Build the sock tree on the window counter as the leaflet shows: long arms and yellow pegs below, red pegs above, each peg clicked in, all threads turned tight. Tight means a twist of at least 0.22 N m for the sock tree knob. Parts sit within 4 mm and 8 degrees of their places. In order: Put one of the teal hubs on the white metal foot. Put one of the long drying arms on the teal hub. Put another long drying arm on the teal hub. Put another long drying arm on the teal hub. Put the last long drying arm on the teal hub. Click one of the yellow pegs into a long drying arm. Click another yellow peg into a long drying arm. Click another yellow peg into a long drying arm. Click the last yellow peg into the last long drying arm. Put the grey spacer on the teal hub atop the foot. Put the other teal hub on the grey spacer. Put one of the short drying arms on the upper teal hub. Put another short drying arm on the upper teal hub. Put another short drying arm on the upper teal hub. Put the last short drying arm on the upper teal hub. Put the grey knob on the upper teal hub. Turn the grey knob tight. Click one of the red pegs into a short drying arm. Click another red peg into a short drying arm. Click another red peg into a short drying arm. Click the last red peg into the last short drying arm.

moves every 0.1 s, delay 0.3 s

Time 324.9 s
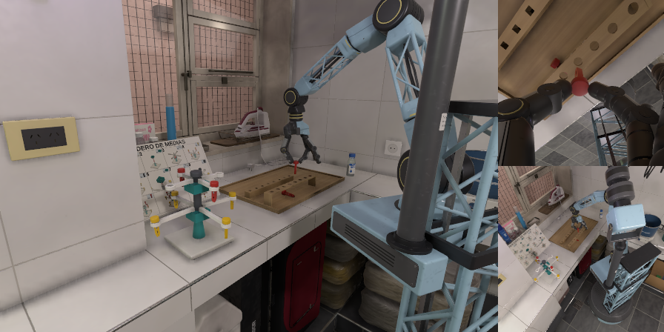C516 R558585569505600499600495504019t500476676i530594676m500519677r470595676e621453500

R462475457499474501500t500517493m500475488e496492482
R461476457499474502500t500518493m500474488
R461478457499474502500
R461480456499473501500
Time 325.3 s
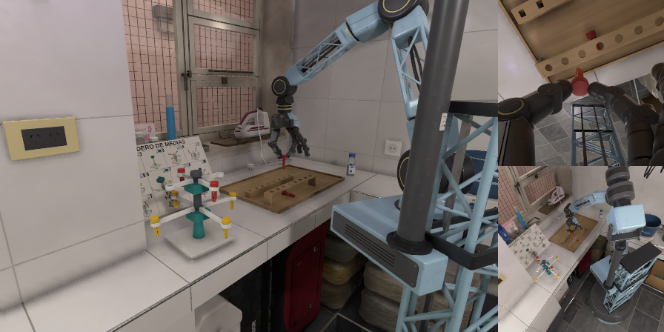C516 R542574551504600501591496541018t500477676i530594676m500519677r470595676e619448490

R460481455499473501500
R460482455499473501500e493500497
R460483456500473502500e492502501
R460485456500473502500e490503503
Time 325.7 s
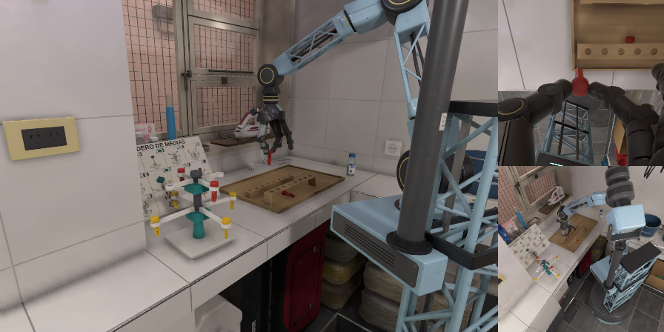C516 R525565532502600502567498574018t500477675i530594676m500518677r470594676e617446483

R460486455500473501500e486504505
R459487454500473501500e482506508
R459488455501472501500e480507510
R460489455501473501500e478509511
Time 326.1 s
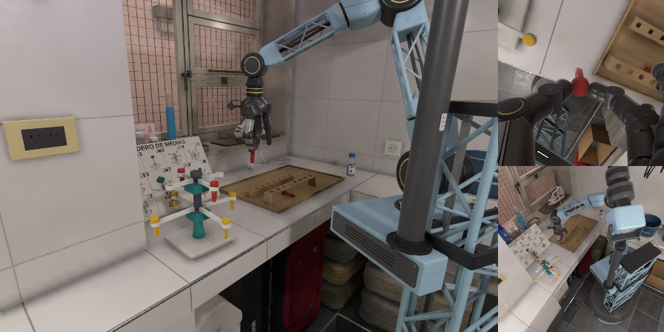C516 R508558512499600502533498595018t500477675i530594676m500518677r470594676e613446482

R463490458501475501500e476510510
R469494465500479501500
R476500473500484501500
R487507485500491501500
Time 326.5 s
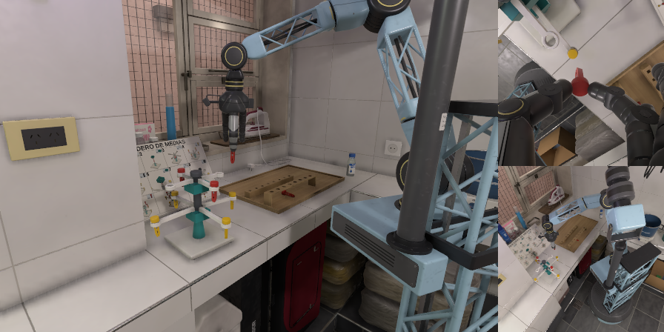C516 R490552493497600504492496600018t500477675i530594676m500518677r470594676e604449486

R495511494
R500508499500499500500
Rt500512496i500499500m500481492r500499500
R500500500t500506498i500499501m500488496
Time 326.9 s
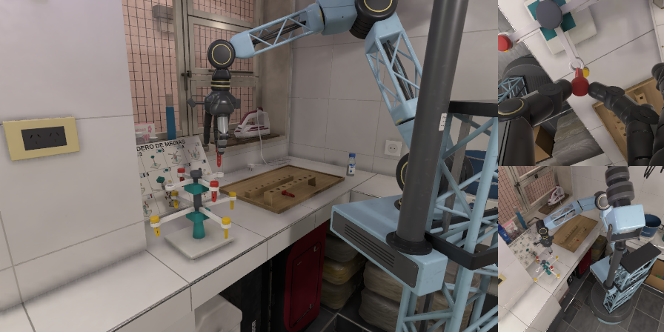C516 R482554483496600504472496596018t500477675i530594676m500518677r470594676e595453488

hold
Rt500507498
Ri500501500r500501500
R500502500
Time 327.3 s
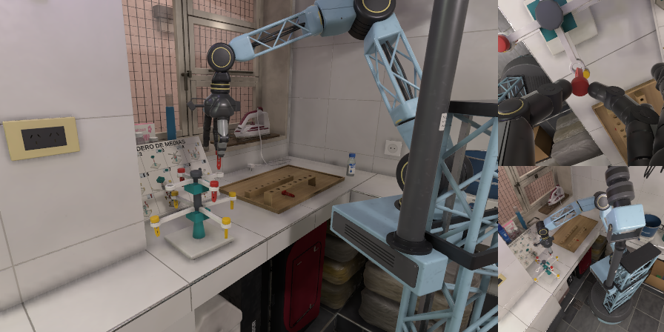C516 R482555483496600504472496596019t500476676i530594677m500519677r470593677e594453489

R501505500499500500500
R501508500
R501509500
R501509499
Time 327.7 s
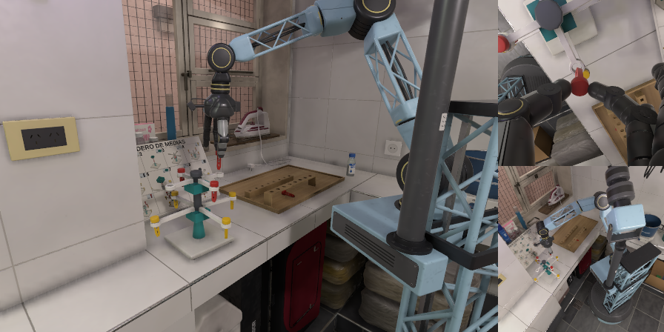C516 R482555483496600503472496596019t500476676i530595677m500519677r470594676e594453489

R500509499
R500510500e497505507
R500511500499500500500e498505507
R500511501499500501500e498503505
